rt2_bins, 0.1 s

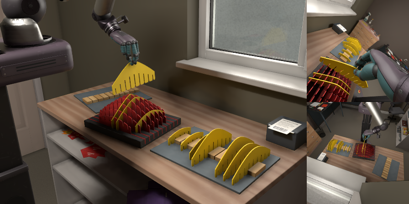R 500 102 301, 2 -15 -99, 13 -98 15, 0, tips 15 40 124, 23 54 125, 6 53 125, -10 43 56, -22 41 51. Base. Camera -290 -931 632, 61 70 -37, 74 -67 -4

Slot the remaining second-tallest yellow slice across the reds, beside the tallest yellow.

0 127 137 121 129 128 128 254 128 128 128 128 128 128 128 128 128 128 128 128 128 128 128 128 128 128
